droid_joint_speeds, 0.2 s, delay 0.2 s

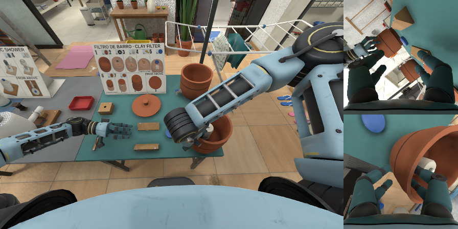R joints 107 20 -112 134 -95 89 -12, 304 -100 140, 22 -31 -92, 52 -76 38, 39, tips 19 -27 131, 19 28 131, -19 27 131, -19 -27 131. L joints 54 73 -93 94 -14 61 19, 376 197 78, -3 -96 -27, 60 19 -77, 66, tips 18 41 131, 19 -41 131, -19 -41 131, -19 41 131. Torso joints 683. Base. Camera 123 -2 591, 55 -3 -83, -5 -100 0

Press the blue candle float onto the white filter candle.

[0.16, 0.79, 0.01, -0.15, -0.23, -0.28, -1.38, 0.65, 0.000, 0.000, 0.000, 0.000, 0.000, 0.000, 0.000, 0.000, 0.000, 0.000, 0.000, 0.000, 1.19, -0.73, -0.77, 0.55, -2.12, -0.22, 2.24, 0.41, 0.000, 0.000, 0.000, 0.000, 0.000, 0.000, 0.000, 0.000, 0.000, 0.000, 0.000, 0.000, -0.007, 0.000, 0.000, 0.00]
